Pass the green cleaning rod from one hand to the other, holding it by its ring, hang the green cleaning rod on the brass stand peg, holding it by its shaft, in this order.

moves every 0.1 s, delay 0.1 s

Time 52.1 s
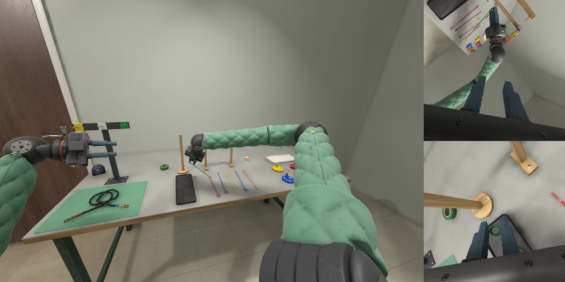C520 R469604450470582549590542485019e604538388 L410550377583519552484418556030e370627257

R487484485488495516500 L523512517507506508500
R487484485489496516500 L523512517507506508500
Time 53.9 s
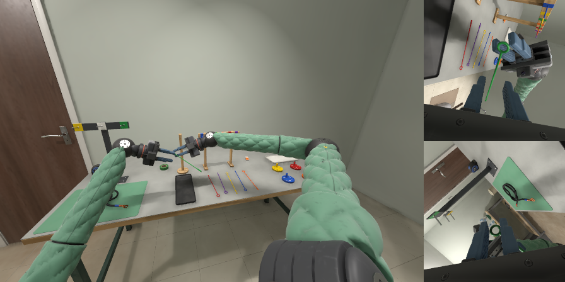C520 R449578428407535490536583457019e616554382 L453576412585538536533407518030e395619283

R501498497500500500500
hold
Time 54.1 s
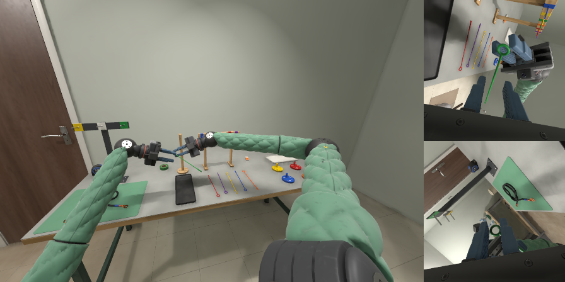C520 R449578428407535490536583457019e616554382 L454576413585538536533407518030e396619284

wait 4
R500497497
hold
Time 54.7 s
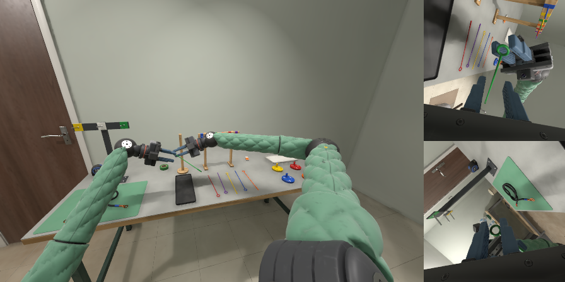C520 R449578428407535490536583457019e616554382 L453576413585538537533407518030e396619284

hold
hold
L506501501
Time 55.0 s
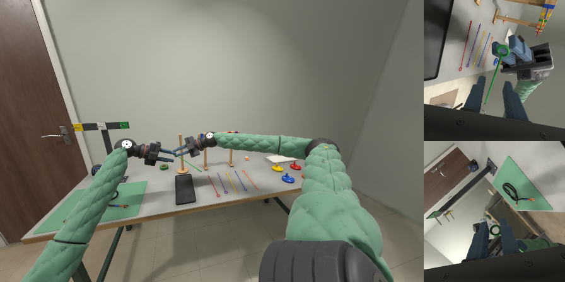C520 R449578428407535490536583457019e616554382 L453576413585538537533407518030e396619284

L512504504
L516505506e509496507
